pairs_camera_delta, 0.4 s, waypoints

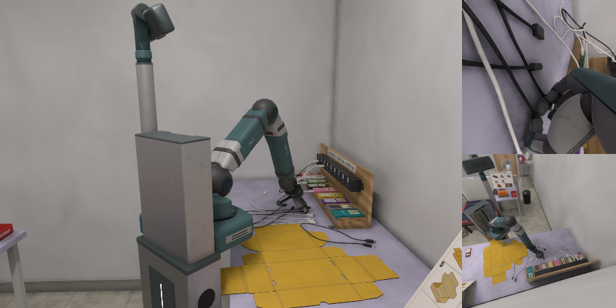R 359 274 1501, 58 81 12, 8 -20 98, 1, tips 17 35 107, 18 58 108, 6 44 74. Base. Camera 580, -3 -98 -20

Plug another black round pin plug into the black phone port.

position x=-2 y=-17 z=-4 rotation rx=+0.0 ry=+0.6 rz=+0.2 grip=-1 thumb thumb_x=+2 thumb_y=+15 thumb_z=-10 index index_x=+3 index_y=-16 index_z=-11 middle middle_x=+0 middle_y=+0 middle_z=-3 | base forward=+0 left=+0 turn_left=-0.1
